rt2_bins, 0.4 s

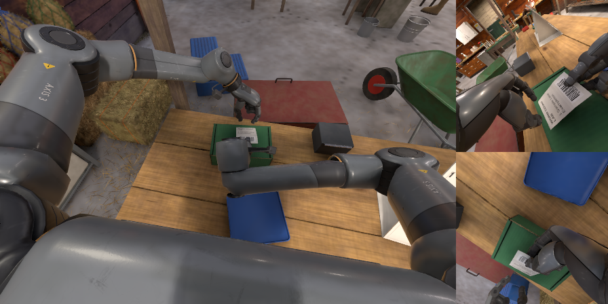R 470 -5 125, 94 -9 -32, -32 -2 -95, 0, tips 17 41 123, 24 53 125, 6 54 124, -14 43 57. L 572 7 132, -8 -1 -100, -9 100 0, 17, tips 17 -23 124, 26 -70 125, 6 -43 75, -13 -40 67. Base. Head 9 59. Camera 118 10 633, 51 8 -86, 15 -99 0

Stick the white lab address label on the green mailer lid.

0 127 128 116 128 128 128 255 128 128 128 128 128 128 128 128 128 128 128 128 128 126 127 128 128 128 211 128 128 128 128 128 128 128 128 128 128 128 128 128 128 128 128 128
